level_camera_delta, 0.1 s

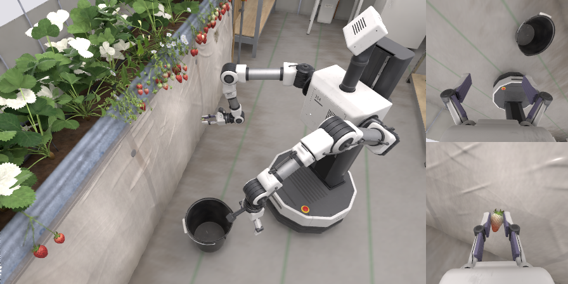R -55 1200 1247, -98 17 6, 1 -25 97, 25. L 142 998 473, 0 100 0, -45 0 89, 96. Camera 1752, 0 75 66, 100 0 0

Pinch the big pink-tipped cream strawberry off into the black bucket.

R500508500500500500498 L500508500500500500500
